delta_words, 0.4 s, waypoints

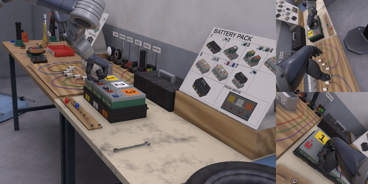R -156 432 1375, 0 100 0, 82 0 58, 5, tips 18 32 107, 18 62 108, 7 43 74, -10 39 64, -21 38 58. L -394 283 1646, -19 97 18, -69 -26 67, 85, tips 15 3 124, 21 -97 125, 4 -97 125, -12 -98 122, -27 -94 107. Base. Camera 534, 2 32 95, 100 -6 0

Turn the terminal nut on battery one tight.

R right 0 close 5t500505500i500495500m500500500r500501502l500501501 L right 0 open 1t500500499i500500500m500500500r500500500l499497499 B500500500
